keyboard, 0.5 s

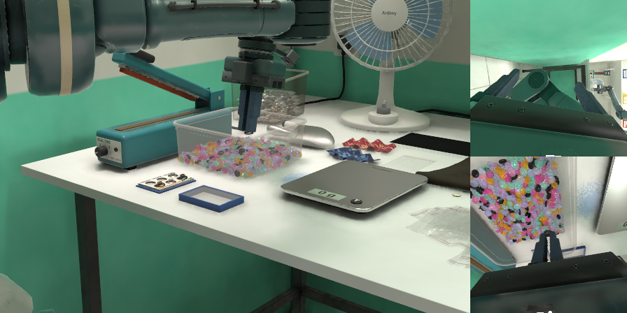R 23 289 1206, -12 98 -16, 77 -1 -64, 7. L -747 613 656, 27 18 94, 41 -91 6, 110. Base. Camera 1125, 0 28 96, 100 0 0

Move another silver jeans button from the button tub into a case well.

R> a14 r36 s11 i5 e1 l2 x7
